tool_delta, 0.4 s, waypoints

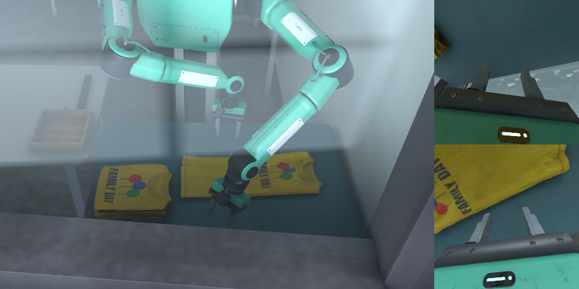R 74 1108 1224, 0 99 -12, -98 3 20, 58. L 39 1138 867, -32 92 -24, 78 11 -62, 56. Base. Camera 1230, 2 69 72, 100 -3 0

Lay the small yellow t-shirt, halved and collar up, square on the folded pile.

R496458531501500479500 L536486478491529452500 B500500500
